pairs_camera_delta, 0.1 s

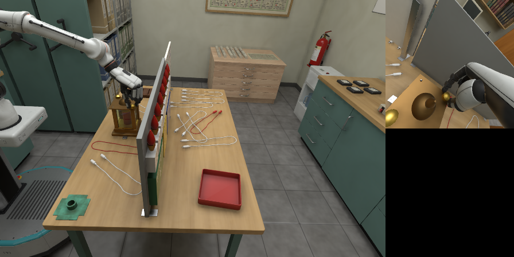R -304 -124 1128, -8 87 49, 100 6 5, 0, tips 5 52 177, 39 81 179, 9 63 99, -14 58 88, -30 58 80. Base. Camera 753, 6 -82 -57

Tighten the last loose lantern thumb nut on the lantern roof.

position x=-1 y=+0 z=+0 rotation rx=+0.0 ry=-0.1 rz=+0.0 thumb thumb_x=+9 thumb_y=+5 thumb_z=+0 index index_x=-6 index_y=-9 index_z=-3 middle middle_x=+0 middle_y=+0 middle_z=-1 little little_x=+0 little_y=+0 little_z=+0 | base forward=+0 left=+0 turn_left=+0.0
